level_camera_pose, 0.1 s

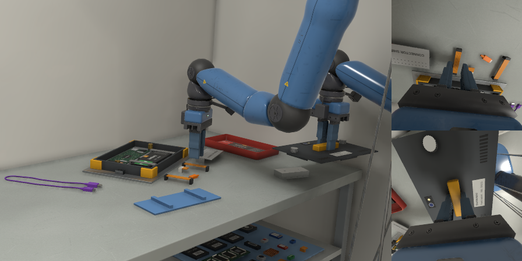R 380 363 1530, 0 100 0, 63 0 -77, 21. L 25 409 1536, 0 100 0, -35 0 -94, 23. Base. Camera 1317, 1 22 98, 100 -6 0
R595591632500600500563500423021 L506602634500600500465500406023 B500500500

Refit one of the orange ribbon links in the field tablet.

R595591632500600500563500423000 L506603634
